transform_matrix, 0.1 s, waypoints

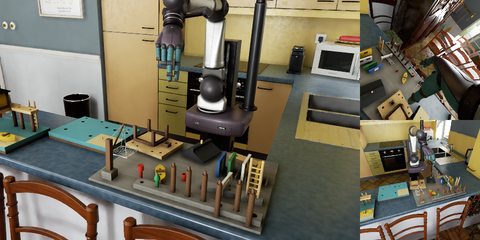R 540 31 314, 0 0 -100, 94 34 0, 96, tips 15 -12 123, 24 105 124, 6 106 125, -10 40 66, -21 39 60. Base. Camera 1315 393 496, -85 -37 -36, -41 91 3
matrix: -0.342 0.940 -0.001 0.540 0.940 0.342 -0.002 0.031 -0.001 -0.002 -1.000 0.314; gripper: 0.096; thumb: 0.015 -0.012 0.123; index: 0.024 0.105 0.124; middle: 0.006 0.106 0.125; ring: -0.010 0.040 0.066; little: -0.021 0.039 0.060
base: 0.000 0.000 0.000

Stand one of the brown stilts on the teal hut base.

matrix: -0.336 0.942 0.000 0.549 0.942 0.336 -0.005 0.036 -0.004 -0.002 -1.000 0.313; gripper: 0.081; thumb: 0.015 0.000 0.124; index: 0.024 0.090 0.125; middle: 0.006 0.094 0.125; ring: -0.010 0.040 0.067
